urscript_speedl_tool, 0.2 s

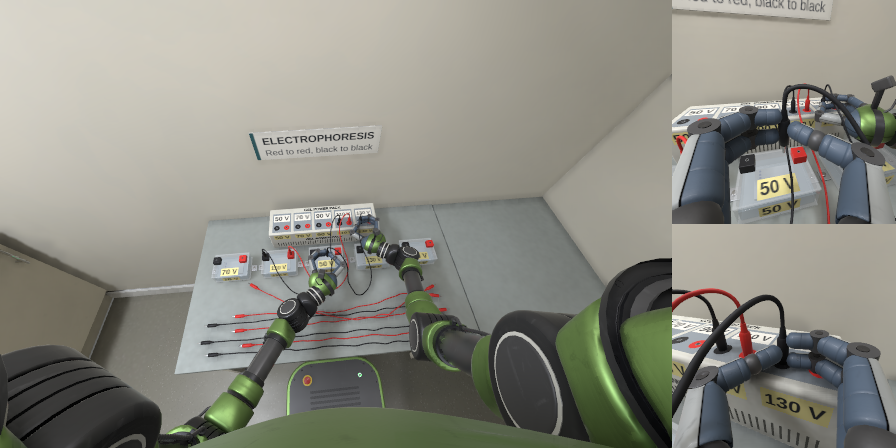R 95 814 559, -40 0 92, 91 -9 39, 4, tips 0 -11 128, 12 11 131, -12 10 131. L -28 766 394, 12 0 99, 99 9 -12, 6, tips 0 12 128, 12 -11 131, -12 -11 131. Base. Camera 1756, 0 84 55, 100 0 0

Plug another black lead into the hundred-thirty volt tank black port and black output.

speedl(in_tool([0.004, 0.001, 0.001, 0.00, 0.00, 0.00]), a=5) # right
rq_move(252) # right
set_thumb([0.000, -0.006, 0.002]) # right
set_index([0.000, 0.019, 0.011]) # right
set_middle([0.000, 0.012, 0.009]) # right
speedl(in_tool([-0.001, -0.001, 0.002, 0.00, 0.00, 0.00]), a=5) # left
rq_move(255) # left
set_thumb([0.000, 0.000, 0.000]) # left
set_index([0.000, 0.000, 0.000]) # left
set_middle([0.000, 0.000, 0.000]) # left
set_base([0.000, 0.000, 0.00])
